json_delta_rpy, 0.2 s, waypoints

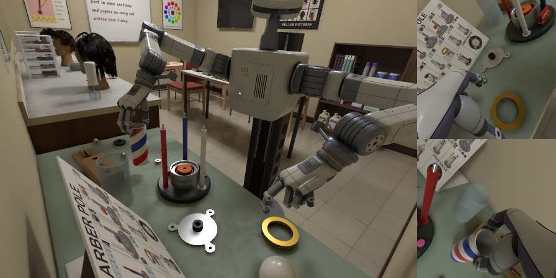R 586 -154 181, 0 0 -100, 98 18 0, 49, tips 15 14 125, 24 78 125, 6 78 126, -10 41 57, -22 41 52. L 489 341 107, 0 0 -100, -76 64 0, 96, tips 15 12 123, 24 -105 125, 6 -106 125, -10 -41 66, -22 -39 60. Base. Camera 932 446 470, -69 -58 -44, -66 75 5

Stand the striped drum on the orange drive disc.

{"right": {"position": {"x": -10.0, "y": 27.0, "z": 33.5}, "rotation": {"roll": 0.0, "pitch": 0.0, "yaw": 9.9}, "grip": 0.35, "thumb": {"thumb_x": 0.7, "thumb_y": 12.5, "thumb_z": -1.2}, "index": {"index_x": -0.2, "index_y": -5.7, "index_z": -0.2}, "middle": {"middle_x": -0.1, "middle_y": -6.7, "middle_z": -1.2}, "ring": {"ring_x": -0.1, "ring_y": 0.1, "ring_z": -0.3}, "little": {"little_x": 0.2, "little_y": 0.5, "little_z": -0.4}}, "left": {"position": {"x": 0.1, "y": -0.1, "z": 0.1}, "thumb": {"thumb_x": 0.0, "thumb_y": 0.1, "thumb_z": 0.4}, "index": {"index_x": 0.0, "index_y": -0.3, "index_z": -0.2}, "ring": {"ring_x": 0.0, "ring_y": 0.0, "ring_z": 0.1}, "little": {"little_x": 0.3, "little_y": 0.0, "little_z": 0.1}}}
